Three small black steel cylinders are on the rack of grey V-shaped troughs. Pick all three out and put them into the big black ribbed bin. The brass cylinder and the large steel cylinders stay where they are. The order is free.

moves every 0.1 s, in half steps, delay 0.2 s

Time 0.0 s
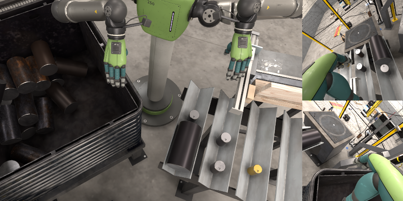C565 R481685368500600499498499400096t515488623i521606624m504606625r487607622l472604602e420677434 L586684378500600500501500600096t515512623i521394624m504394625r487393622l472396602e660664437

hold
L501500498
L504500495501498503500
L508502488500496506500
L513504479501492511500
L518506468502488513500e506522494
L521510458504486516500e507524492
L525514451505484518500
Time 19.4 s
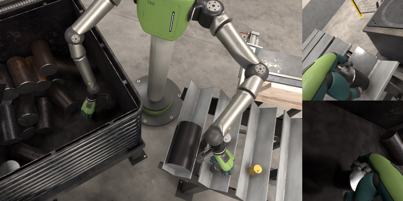C565 R417858397485597518475514404060t515509624i521585625m504584625r488582622l472584610e415733449 L591765293500600500429500571042t515480624i521422625m504423625r488429622l472412610e622701379

R499472502e479482512 L500500500505500504500
R498452499e466474527 L500498500508498507500
R501438498501502498500t500501500e460470534 L501496498510498509500
R498420485499502497500e459464538 L501494498512500514500
R496408472497502495500t500499500i500501500m500501500r500502500l500502500e460458534 L501492498516500517500
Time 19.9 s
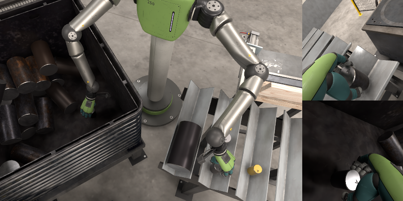C565 R418850397485597518475514404058t515510624i521583625m504583625r488583622l472585609e408728454 L591765293497600504429495570042t516480624i521422625m504423625r488429622l472412610e621701379

R497400463496502492500t500493500i500507500m500507500r500507500l500505499e469446520 L499484497519500520500t501472492m501512496
R499398462496504492500t500491500i500509500m500509500r500509500l500506499e475438507 L499474496522500524500
R501398463495504494500e480436502 L499452496521500525500
R502396461495502494500l500503499e485436502 L502430494520500525500
R504396461496502492500l500503499e487438500 L503400497514498521500
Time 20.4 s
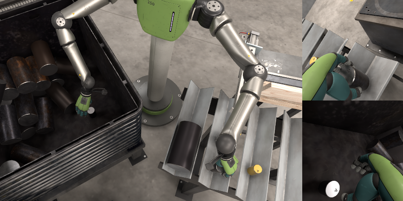C565 R418824388490598515472512405072t515504624i521590626m504590625r488591622l472591609e400713459 L591763293479596521432470567043t515480624i521422625m504422625r488429622l472412610e619700378

R505396462496504492500e491440501 L500384500509498518500
R509396463495504494500e494442500 L488378505505498516500
R512398462495502494500e498446499 L475388513506496514500
R512398460494502492500e500448500 L456400522508496515500
R514398462494504492500e501450498 L441414530508498515500
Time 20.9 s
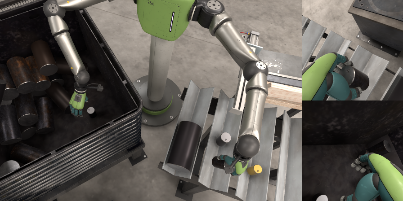C565 R420796378496599510470509405076t515501624i521592626m504592625r488592622l472594607e398697460 L589736294462587530438451562043t514479624i521422625m504422625r488429622l473412610e616691376

R515396465495504494500e503452499 L426432538505498516500
R519396466495504494500e505454497 L416452543505496516500t504474493i498521496m501514496
R522394469495504494500e506454500 L407468549507496517500e502496501
R522396475496502492500e506456502 L405482550507498517500e500502500
R525394480496502492500e505456504 L407490551507498517500e499508497
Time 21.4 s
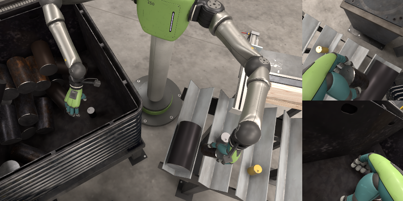C565 R424771368502600505468506406076t515501624i521592626m504592625r488592622l472594607e398687460 L572720302450580533444441557043t514479624i521421625m504421625r488429622l473412610e616687376

R526392485495504494500e507456504 L405494550507496517500e495510496
R528392490495504494500e506458506 L404494548507496517500e489510495
R531392495494502494500e508458509 L403496550507498517500e485512493
R531394501495502494500e507458511 L405494550507498519500e483510493
R534392504496504492500e509458511 L405494550507496519500e481510492
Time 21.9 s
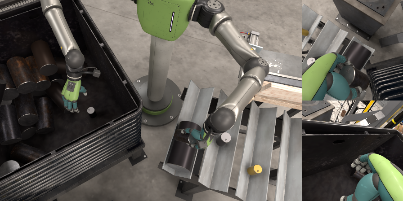C565 R432739362508600500465503406076t515501624i521592626m504592625r488592622l472594607e400673461 L542718317437568537453428551043t515479624i520421626m504421625r488429622l473412610e614690375

R535400509496504492500e509462511 L406494548507496517500e478510491
R534406513495502494500e509464513 L405494550507498517500e472510489
R529420515495502494500e507468513 L405494550505498516500e470512489
R525432514 L405494550507496517500e466512489
R517452512499502497500 L406494548507496517500t501475493e464512489
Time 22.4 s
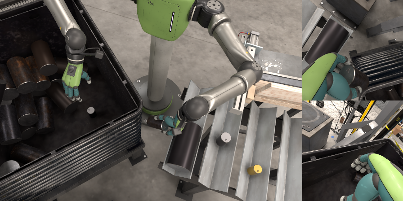C565 R441712364514599495463501407076t515501624i521592626m504592625r488592622l472594607e402662465 L515717330426555539463419545043t516478624i520420626m504421625r488429622l473412610e607693373

R513468506 L406494548505496516500e461512490
R507482504499500497500 L405494550505498516500e457512489
L403494550507498519500e453512490
L403496550507496519500e450514491
L407496549505496516500e448514492
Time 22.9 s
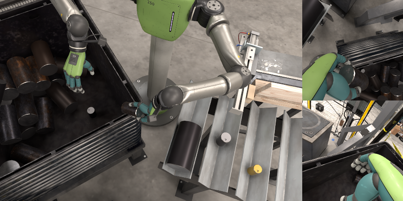C565 R445702366516599494462500408076t515501624i521592626m504592625r488592622l472594607e403659466 L491717342418543539473412540043t514478624i520420626m504421625r488429622l473412610e598696370

L410494548505496516500e445512494
L415496545506498514500e447512496
L425496540506498514500e453510498
L435494534505498512500t504476493i500523495m501516496
L447494528503498509500
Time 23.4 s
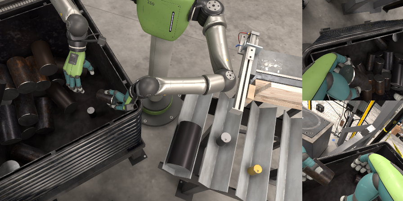C565 R445702366516598494462500408076t515501624i521592626m504592625r488592622l472594607e403659466 L463717356412526539487407534043t513478624i520420626m504420625r488429622l473412610e581700369

L455496524503498509500
L467496517502498507500
L479494512501498504500
L489494507
Lt505476493
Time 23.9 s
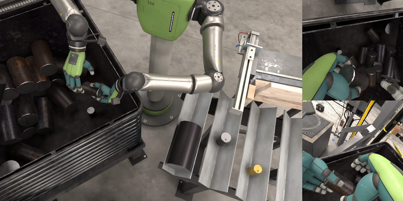C565 R445702366516598494462500408076t515501624i521592626m504592625r488592622l472594607e403659466 L450716363409519538493405531042t514478624i521420626m504420625r488429622l473412610e573702369

hold
hold
hold
hold
L502494501
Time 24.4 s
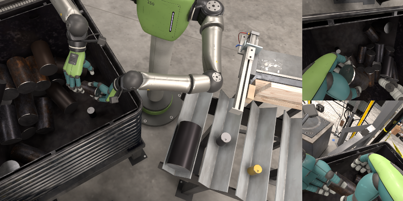C565 R445702366516598493462500408076t515501624i521592626m504592625r488592622l472594607e403659466 L449716363409518537494405531042t515478624i521420626m504420625r488429622l473412610e573702369

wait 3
R501510503500502500500
R503524503500504500500
R505540504500504500500
R508548502502504501500t500505500i500498500m500497500r500498500l500498501
R508548500t500506500i500495500m500495500r500496500l500496502
R509544499r500496500l500496502
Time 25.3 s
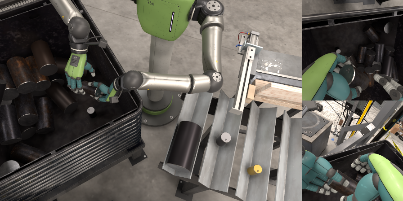C565 R445709366516598493459501409075t515502624i521592626m504592625r488592622l472594607e403662465 L449716363409518537494405531042t515478624i521420626m504420625r488429622l473412610e573702369

R506534500t500503500i500499500m500499500r500496500l500496501
R504522499t500508500i500497500m500498500
R504512501t500500501i500499500m500499500l500501499
R502504501t500499500e502494501
hold
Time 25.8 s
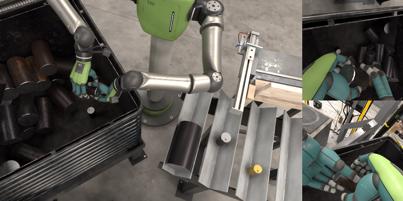C565 R447718366516599494459501409061t515510624i521587625m504587625r488587622l473586610e402665463 L449716363409518537494405531042t515478624i521420626m504420625r488429622l473412610e573702369

Rt500502500i500498500m500497500r500498500l499502499
Rt500505500i500495500m500495500r500495500l499500499
Rt500505500m500495500l499500499
Rt500504500i500495500m500495500r500495500l499501499
Rt500504500i500495500m500495500r500495500l499503498
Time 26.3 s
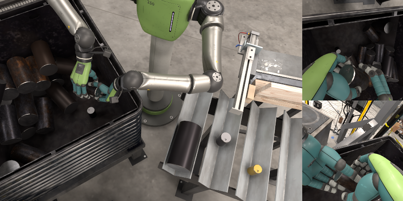C565 R447718366516599494459501409057t515511624i521583626m504583625r488584622l473584611e403664463 L449716363409518537494405531042t515478624i521420626m504420625r488429622l473412610e573702369

Rt500504500i500495500m500495500r500495500l499503498
Rt500504500i500495500m500495500r500495500l499508498
Rt500504500i499500500m500500499r500495500
Rt500504499i500497499m500498499r500499500
Rt501517497i500491499m500495499r500497499
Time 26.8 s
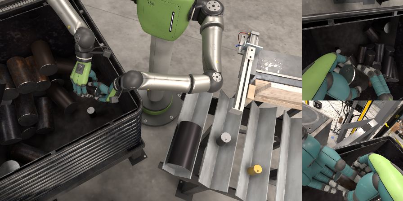C565 R447718366516599494459501409047t515516624i521577626m504577626r488577622l473586610e403664463 L449716363409518538494405531042t515478624i521420626m504420625r488429622l473412610e573702369

Rt502527493i500484497m501491498r500496499l500499500
Rt502530492i499483497m501491498r500495499
Rt502530492i499482497m500490498
Ri499482496l500498500
Rt501530492
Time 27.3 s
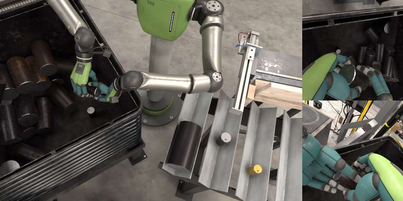C565 R447718366516599494459501409043t516519624i521577625m504577625r487577622l472589609e403664463 L449716363409518538494405531042t515478624i521420626m504420625r488429622l473412610e573702369

Ri500482496
Rl500498500
hold
hold
R501498503r501495499l500499500
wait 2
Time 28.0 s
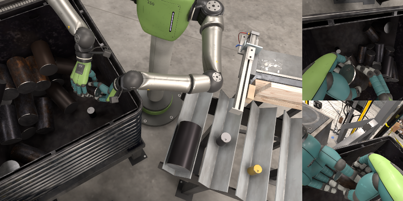C565 R447718366516599494459501409043t516519624i521576625m503576625r487577622l472584609e403664463 L449716363409518538494405531042t515478624i521420626m504420625r488429622l473412610e573702369

Rl500499500 L500498500t504482496i498518497m501512497
Lt501494499i499506499m500504499
Lt500501500i500499500m500499500r500499500
R502496501 Lt500501500i501499500m500499500r500498500
Rl500499500 Lt500502500i501499500m501499500r500498500l500498499
Lt500503500m501500500r500498500l500497499
Lt500508500i500497500m501497500r500494500l500493498
Lt501512500i500494500m501495500r500487500
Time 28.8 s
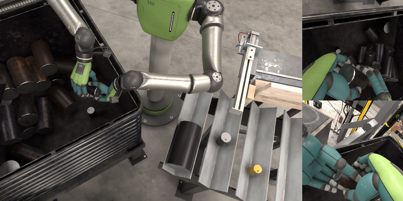C565 R447719366516599494459501409043t515518624i521576625m503576625r488577622l472583609e402664463 L449716363409518538494405531048t514479624i521416626m503416626r488427622l473412610e573702369

Lm500495499r500486499l500494498
Lm500496499r500491499
R497490501 L504502501t500505500i500498500m500496500r500495500l500497499
R492492504 L514500496t500508500i500495499m500494500r500495500l500495498
R483494507 L528496490i500497499m500497500l500496498
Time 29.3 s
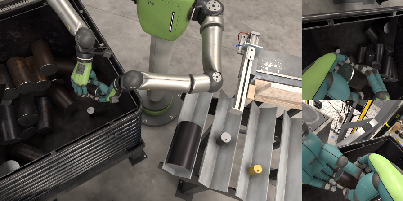C565 R447719366516599494459501409043t515518624i521576625m503576625r488577622l472582609e402664463 L449715363409518537494405531067t515491624i521410626m504409625r487412621l473405607e573702369

R472496510 L545494483t500504500i499500500m500501500l500499500
R462498513 L561492477l500501501e552496499
R452504514502504501500 L577492474498500493500l500502501e563488500
R445514516504506499500 L590492473496500486500l500503501e566482504
R445532521505506497500 L598496474491500481500l500503501e567478506
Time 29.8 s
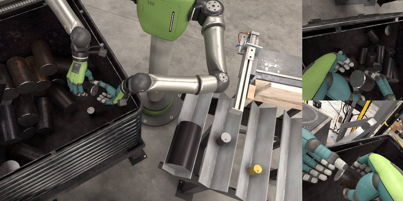C565 R440720369516599494458501409043t515518624i521576625m503576625r488577622l472582609e399667468 L461714359409518537493405531076t515499624i521408625m504407625r487407621l473402606e585701369

R451552529507508498500 L602502475491500476500e564474509
R460570536507508498500 L604504476489500474500l500502501
R467578538507508498500 L604504476489500474500
R476586543509510499500e487528521 L603502477489500474500
R485586543509510499500e491524516 L603504477490500472500l500499500
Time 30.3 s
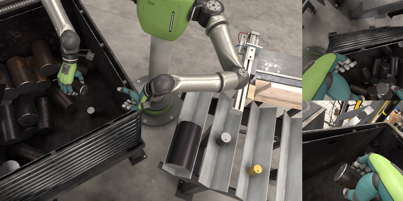C565 R427735376518598498452507412043t515518624i521576625m503576626r488577622l472582609e394675476 L488715352415539534475411538076t515499624i520408625m504407625r487407621l473406607e602695371

R491586543509510499500t500530491m501490497l500499500e491528514 L603504477492500472500
R493588544509510499500e491532510 L602504475491500474500
R495588544507510498500e493532508 L602504475489500474500
R495590544507510498500 L604504476489500474500
R495588544509508499500 L601504477489500474500
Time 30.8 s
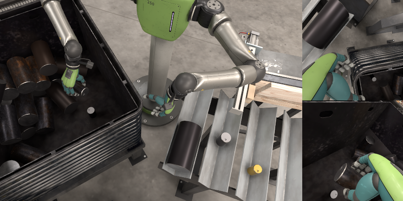C565 R424761388520598505444515418043t515518624i521576625m504576626r488577622l472581609e391684479 L517717345427561529454424545076t515499624i520408625m504407625r487407621l473406608e617690377

R497588545509508499500 L601506477490500472500
R497590545509510499500 L603504477490500472500e540488525
R495590542509510499500e498550506 L601504477489498474500e540488527
R496588541507510498500e498550506 L601504477489498474500
R495590544508510496500e502542501 L604506476489500474500
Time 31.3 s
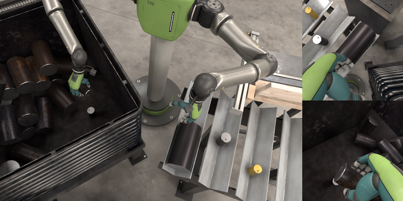C565 R423785399523597510439522424043t515518624i521576625m504576626r488577622l472581609e390693480 L543718339443578523439440551076t515499624i520408625m504407625r487407621l473407608e626688382

R497588543509510497500 L601506477489500474500
R497590543509510499500 L601508477489498474500
R497590543507510498500t502530491r500495499l500499500 L599514476489498474500
R497590543507510498500 L599522478489500474500
R500588542507510498500 L594534479489500474500
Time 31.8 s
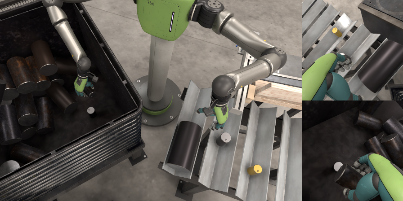C565 R422811411527595515433530432043t515519624i521576625m504577626r488577622l472581609e391706479 L571721333463592514426462555076t515499624i520408625m504407625r487407621l473407608e636688389

R502588542509510499500 L588546479489498474500
R500582540509508499500 L572560484491498474500
R500574535506508500500 L556570488491500476500
R501566530504508499500 L536568492491500481500e510510509
R501556523504506499500 L520558498492500485500e501506503
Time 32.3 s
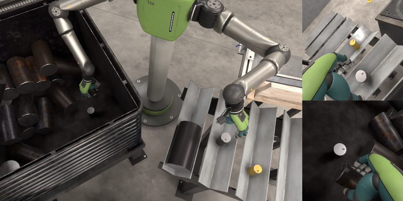C565 R422839424531593521428537441043t515519624i521576625m504577626r488577622l472580609e396723477 L598733326489599505419488557076t515499624i520408625m504407625r487407621l473407608e645693397

R500546513504504499500 L506544500495500490500
R498538506504504499500 L502532501498500493500
R500526500 L500516500
R498514499502502501500
R500504500
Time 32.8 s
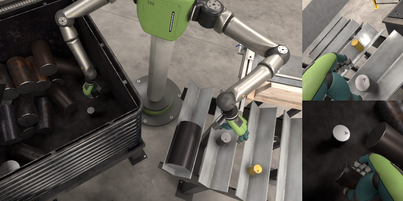C565 R422854428533592523426540446043t515519624i521577625m504577626r488577622l472580609e400731474 L602746325499600500418499557076t515499624i520408625m504407625r487407621l473407608e645695397

hold
hold
hold
R498496499t503530491r500496499l500499500
R498506499
R501518498
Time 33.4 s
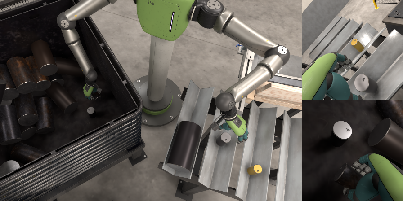C565 R422857428533591523425540447043t515519624i521577625m504577626r488577622l472580609e401733473 L602746325500600500418500557076t515499624i520408625m504407625r487407621l473407608e645695397

R501526498
R500524500l500499500
R500518500
R498508499
R497500497
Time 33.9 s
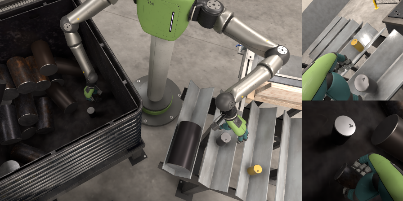C565 R422863428533591523425541447043t517519624i521577625m504577626r487577621l472579609e404738472 L602746325500600500418500557076t515499624i520408625m504407625r487407621l473407608e645695397

Rl501499500
hold
R500494500
R500500500
hold
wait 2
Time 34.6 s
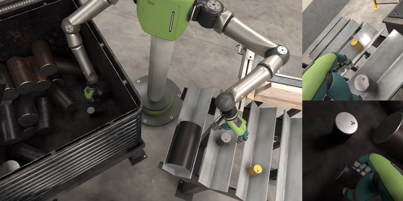C565 R422865428533592523425540447043t517519624i521576625m504577625r487577621l473578609e405739471 L602746325500600500418500557076t515499624i520408625m504407625r487407621l473407608e645695397

Rt500519496i500489498m500494499r500498500 L499514502
Rt500503500i500498500m500499500r500499500 L499530502
Rt500499500i500501500m500501500r500501500l500501500 L497546501498498499500
Rt500499500i500502500m500502500r500502500l500502500 L497556501t500496500i501502500m500503500r500504500l500503501
Rt500499500i500503500m500502500r500503500l500503500 L499558502t500494500i501505500m500505500r500506500l500505502
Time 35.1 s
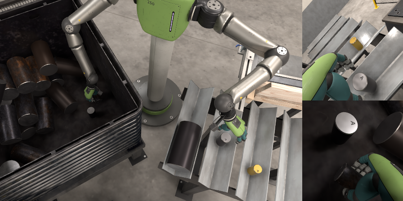C565 R422865428533592523425540447046t516517625i521577625m504577626r487577621l473578609e405739471 L602752326500600500418500557076t515499624i520408625m504407625r487407621l473407608e645696397

Rt500499500i500503500m500503500r500503500l500503500 L499554502m500505500
Rt500493499i500508500m500506500r500506500l500505500 L500542500i500501500m500501500
Rt499493499i500509500m500504500r500504500 L500528500t500491500i500504500m500502500
Rt499495500i500509500r500502500l500503500 L500514500t500499500i500501500l500499500
Rt499500500i500509500 Lt500501500
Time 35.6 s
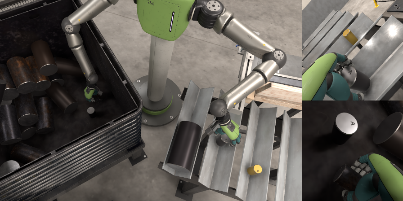C565 R422865428533592523425540447054t516512624i521580625m504581625r487583621l473583609e405739471 L602764326500600500418500557066t515493624i521412625m504412625r487413621l473412609e644699396

hold
Ri500509500 Lt500497500i500503500m500503500r500503500l500501500
Ri500509500 Lt500495500i500505500m500505500r500505500l500503500
Ri500510500 Lt500495500m500505500r500505500l500502500
Lt500495500i500505500m500505500r500505500l499499499
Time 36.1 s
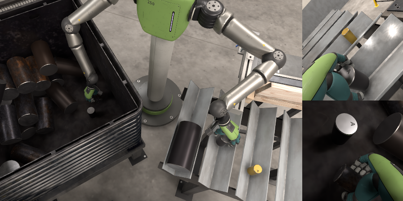C565 R422864428533592523425540447058t515510624i521583625m504583626r487583621l473585609e405739471 L602765326500600499418500557058t515489624i521416625m504416625r487416621l473415610e644699396

Lt500496500i500505500m500505500r500505500l499497498
Ri500510500 Lt500496500i500505500m500505500r500505500l499496498
Lt500496500i499500500m500505500r500505500l499492498
Ri501511500 Lt500496500i500499500m500499500r500505500
Ri501511499 Lt500501500i500501500m500501500l499493498
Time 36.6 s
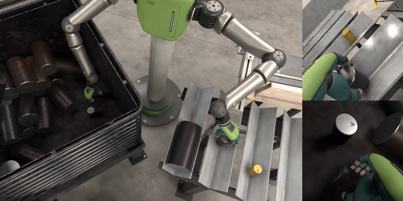C565 R422864428533592523425540447058t515510624i521584626m504583626r487583621l473585609e405739471 L602765326500600499418501557047t515483624i521421626m504422626r487423621l473416611e644699396

Lt500490499i500508499m500504499l500498499
Ri501511499 Lt501478495i499514498m500509498
Lt502470492i499518497m500510498l500501500
hold
Ri500511499 Lt503471491i500519496m500511497r500502500
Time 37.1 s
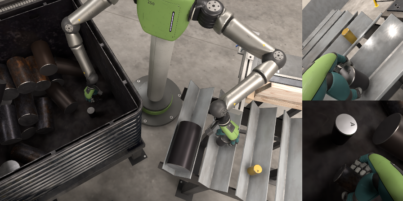C565 R422864428533592523425540447059t515510624i521585625m504583626r487583621l473585609e405739471 L602765326500600499418500557043t515480624i521422625m504422625r488427621l473414610e644699396

hold
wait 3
L499500497
hold
hold
Ri501510500
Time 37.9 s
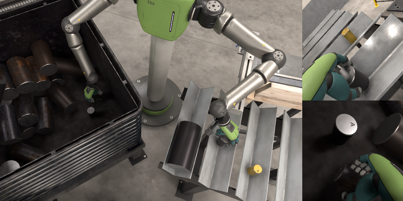C565 R422864428533592523425540447059t515510624i521585625m504583626r487583621l473585609e405739471 L602765326500600499418501557042t515480624i522422625m504422625r488429621l473415610e643700396

hold
R499502502
R499488502 L498500499501500503500
R499470502i500508499 L501498498505500506500
R498450499i500497500 L501498498508500509500
R499436491i499490500 L503496499509500511500
R497426476497498501500i499490501e475450505 L501494498510500516500
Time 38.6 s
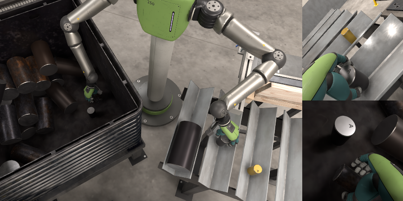C565 R422861428533592523425540447064t515510624i522595625m504583626r487583621l473585609e403737473 L602765325498600501418498557042t515480624i522422625m504422625r488429621l473415610e644699396

R497418457496494501500t500496500i500498500m500504500r500505500l500505500e478446497 L501490498512500521500
R496412446493490502500t500491501i500506500m500509500r500509500l500506499e480448496 L503482499516500524500
R495412442493490502500e485450495 L501472498517500526500
R495410440493490502500t500495500r500505500l500504499e487452494 L501450496516500528500
R497410441494490500500e489454495 L504428495515500528500
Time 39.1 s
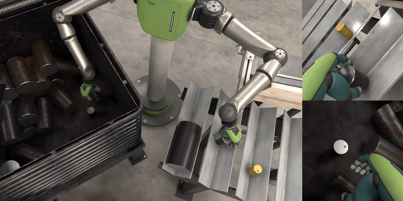C565 R421838418530593521427536442070t515504625i521589626m504589626r487590622l472590609e396721474 L602764326481597514420476555042t515479624i522421625m503422625r488429621l473414610e646698398

R499410441491490501500l500502499e492454493 L503396497512500523500
R501410442491490501500 L498380499507500519500
R503412442493490502500 L484384504504500516500t502473492i498521496m501513497
R504408440493490502500 L470390508505500516500e492476491
R506408441493490502500l500499501 L448402511505500516500e484476483
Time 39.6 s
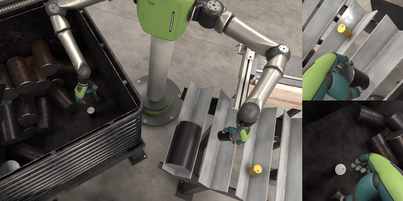C565 R421814402527595516432531433075t515502624i521592625m504592626r487593622l472593607e394709472 L601742326460589524428454551042t515479624i522421625m503421625r488429621l473414610e647694400

R508410442493492502500 L432414517505500516500e479480479
R509410442493492502500l500500501 L416436520505500516500e478484476
R511410443491490501500l500501500 L407454522505500516500e476488476
R511410443491490501500 L400472526505500516500e474494475
R511410445493490502500 L397486527505498516500e474498475
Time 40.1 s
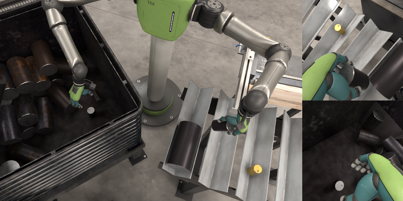C565 R423789385523597512438524426075t515502624i521592625m504592626r487593622l472593608e394699468 L583721330447580528436441549042t515478624i521420626m503421626r488429621l473414610e641689394

R513406445493490502500 L396492526505500518500e470498474
R514406448493492502500 L394494526505500518500e468500474
R514406454491492501500 L398494525505500518500e466500473
R519402460491490501500 L396496526505500518500e463502472
R521398467493490502500 L396494524505498518500e461502471
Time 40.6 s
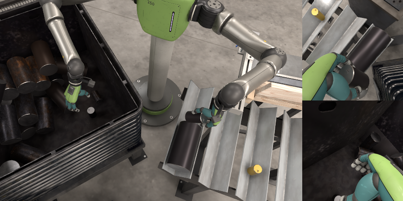C565 R426764370521598507444517419075t515502624i521592625m504592626r487593622l472594607e396689462 L554718337435570531446429545042t515478624i521420626m503421626r488429621l473414610e633689387

R525398474493490502500 L396494526505498516500e457502470
R527396481491490501500 L397494527505500516500e454502471
R528400490493492502500 L397496527505500518500e454504473
R533396495493492502500 L396494526505500518500e450506472
R534398500493490502500 L398494525505500518500e446508473
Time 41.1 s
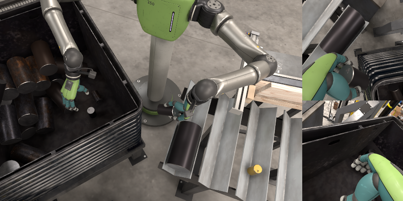C565 R431740363519598502451511414075t515502624i521592625m504592626r487593622l472594607e398681461 L528718343426559533456421542042t515477624i521420626m503420626r488429621l473414610e624690380

R534402506491490501500 L396494524505500518500e443508474
R532412512493492502500 L398496525505498518500e440508477
R527426513496494501500 L397496527505498518500e438510479
R524440511496494501500 L396496526503500518500e433510479
R516460509496496501500 L398494525503500518500e432510483
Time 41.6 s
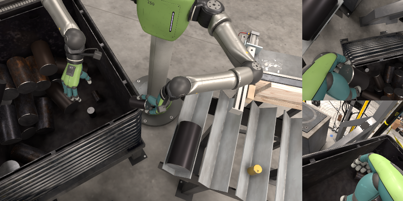C565 R441711363516599496459503409075t515502624i521592625m504592626r487593622l472594607e401669462 L496718351417543536471412537042t514477624i521420626m503420626r488429621l473413610e605693372

R510470507 L398494525505498516500t503476493i499523495m502516496e429512486
R505484504500498500500 L402494524505498516500e432512490
L407494522504500516500e435512493
L421496519504500514500e442512497
L431496519503498511500e450510499
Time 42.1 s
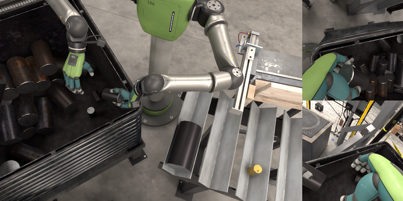C565 R444702365516599494461501408075t515502624i521592625m504592626r487593622l472594607e402666463 L470717357412530537483407534042t514477624i522420626m504420626r488429621l473413610e589696369

L445494515501498511500e460508500
L455494511501500509500e466506500
R502500501 L469494507502500507500e475504501
L479494506e483502501
L491494503e494500500
